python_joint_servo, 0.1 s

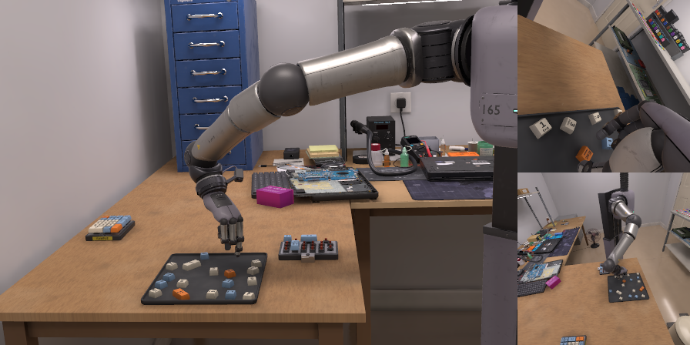R joints 82 26 -57 68 -90 96 7, 318 -465 57, -1 -1 -100, 23 97 -1, 18, tips 13 18 105, 13 60 106, 6 36 62, -8 34 55. Torso joints 806. Base. Camera 1040 461 464, -64 -74 -21, -75 66 -5
arm.servo_j([1.428, 0.454, -0.995, 1.195, -1.568, 1.678, 0.121])
arm.gripper.move(0.018)
arm.move_thumb(0.013, 0.018, 0.105)
arm.move_index(0.013, 0.060, 0.106)
arm.move_middle(0.006, 0.036, 0.062)
arm.move_ring(-0.008, 0.034, 0.055)
torso.move(0.806)
base.move(0.000, 0.000, 0.000)

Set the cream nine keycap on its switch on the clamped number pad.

arm.servo_j([1.445, 0.497, -0.890, 1.057, -1.367, 1.476, 0.624])
arm.move_middle(0.006, 0.036, 0.061)
base.move(0.000, 0.000, 0.001)
